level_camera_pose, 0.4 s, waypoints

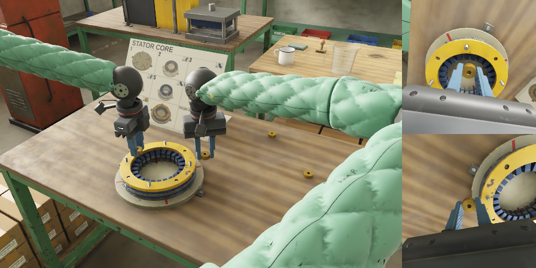R -5 575 760, 1 100 0, -99 1 -14, 25. L -202 575 790, 1 100 0, 35 -1 94, 25. Base. Camera 677, -2 56 83, 100 3 0
R499644440501600500401501486025 L450644448501600500535499594025 B500500500

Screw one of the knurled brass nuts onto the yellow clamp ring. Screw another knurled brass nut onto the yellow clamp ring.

R487645441499600500407499464016 L440645447501600500525500597016
